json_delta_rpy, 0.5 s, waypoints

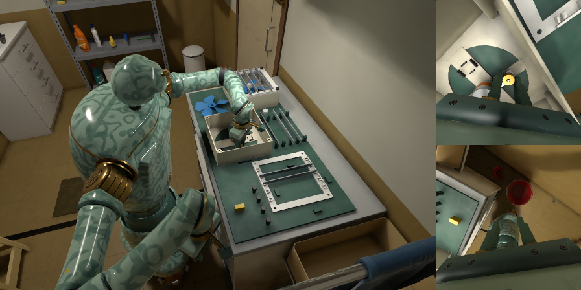R 390 -340 995, 0 0 -100, -41 -91 0, 38. L 452 163 867, 0 0 -100, -46 -89 0, 24. Base. Camera 488 -575 1659, -12 67 -73, 99 14 -4

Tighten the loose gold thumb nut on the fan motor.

{"right": {"position": {"x": 0.3, "y": 0.0, "z": 0.5}}, "left": {"position": {"x": 0.1, "y": -0.9, "z": 0.6}, "rotation": {"roll": 0.1, "pitch": 0.1, "yaw": -11.3}, "grip": 0.14}, "base": {"forward": -0.8, "left": -0.3, "turn_left": 0.0}}
